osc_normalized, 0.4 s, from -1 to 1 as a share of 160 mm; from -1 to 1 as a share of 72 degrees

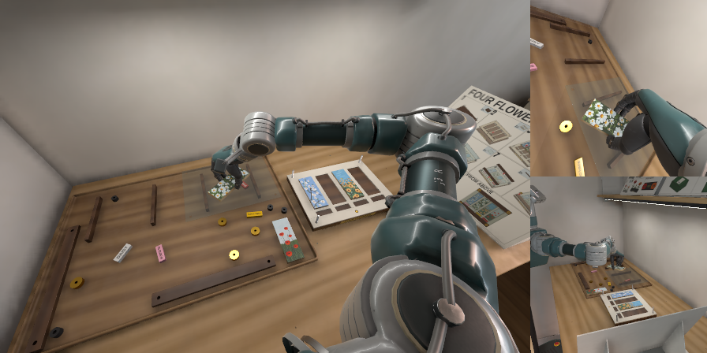R 507 -224 111, 0 1 -100, 96 27 0, 43, tips 15 16 124, 24 74 125, 6 74 125, -10 42 56, -22 42 51. Base. Head -38 46. Camera 116 -54 560, 55 -42 -72, -61 -79 0

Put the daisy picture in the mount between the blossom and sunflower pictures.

[-0.358, -0.611, 0.000, 0.007, 0.002, 0.254, 0.40, 0.000, 0.000, 0.000, 0.000, 0.000, 0.000, 0.000, 0.000, 0.000, 0.000, 0.000, 0.000, 0.000, 0.000, 0.000, 0.000, 0.000, 0.000, 0.000, 0.000]
